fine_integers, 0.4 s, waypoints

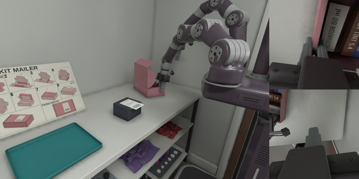R 450 -324 265, 9 0 -100, -3 -100 0, 0. L 465 -114 51, 6 11 -99, 88 -48 0, 14. Base. Camera -2 849 423, 56 -76 -34, -80 -60 4
45014,-32365,26537,-31379,452,-1348,0,46498,-11381,5078,-26423,-15693,-1664,1394,0,0,0

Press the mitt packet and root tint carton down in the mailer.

44999,-32365,26544,-31380,452,-1351,15,43513,-4554,5175,-29680,-8916,-1772,1229,-6,-3,-2
